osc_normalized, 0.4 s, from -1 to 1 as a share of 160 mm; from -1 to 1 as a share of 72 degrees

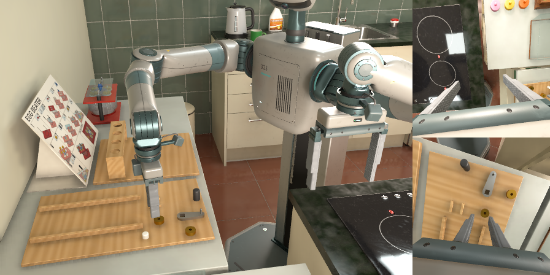R 668 71 60, 0 -1 -100, 34 94 -1, 42. L 413 476 263, 0 0 -100, 91 -42 0, 128. Base. Camera 1086 889 743, -53 -72 -46, -80 60 -1

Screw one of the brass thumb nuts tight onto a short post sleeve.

[0.007, 0.028, -0.014, 0.001, 0.006, 0.010, 0.34, 0.000, -0.002, 0.001, 0.000, 0.000, 0.000, -1.00, 0.000, 0.000, 0.000]
